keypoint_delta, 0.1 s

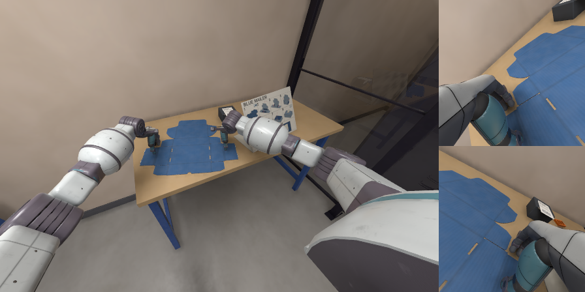R 34 643 739, 1 100 -5, -9 5 99, 58, tips 22 19 153, 30 97 154, 6 98 154. L -386 638 702, 0 100 -5, 9 -5 -99, 58, tips 22 -18 153, 30 -97 155, 6 -97 154. Base. Head -25 42. Camera 665, 0 67 74, 100 0 0

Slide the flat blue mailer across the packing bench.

R500502501500499497500500497t500500500i500500500m500500500 L500502500500500496499500505t500501500i500500500m500500500 B500500500
